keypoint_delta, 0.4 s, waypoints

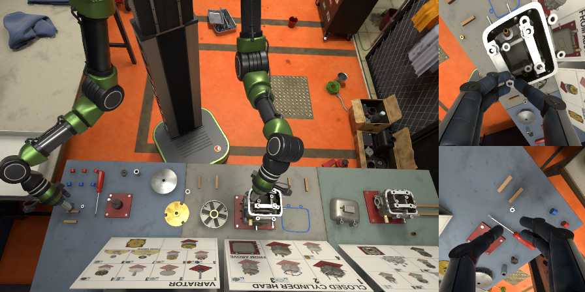R -520 950 190, 0 100 0, -74 0 67, 25, tips 0 -22 145, 12 20 147, -12 20 147. L 166 829 208, 1 100 1, -54 1 -84, 4, tips 0 12 146, 12 -10 147, -12 -9 147. Base. Camera 1080, 4 91 41, 100 -4 0

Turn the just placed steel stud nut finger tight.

R501500500502501496496501502t500500501i500500500m500500500 L502500503489500517503500479t500490496i500509497m500508497 B500500500
